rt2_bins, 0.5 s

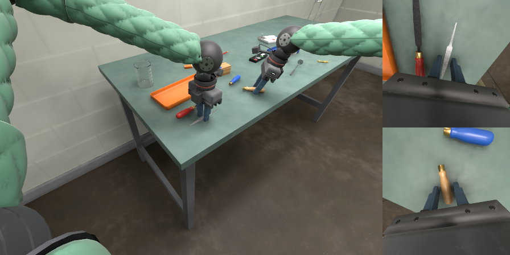R 836 -45 867, -2 30 -95, 100 6 0, 35. L 607 127 862, 0 0 -100, -54 -84 0, 22. Camera 141 25 1272, 68 21 -70, 30 -95 0

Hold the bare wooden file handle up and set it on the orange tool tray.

0 128 129 129 128 128 128 255 128 128 128 128 128 128 255
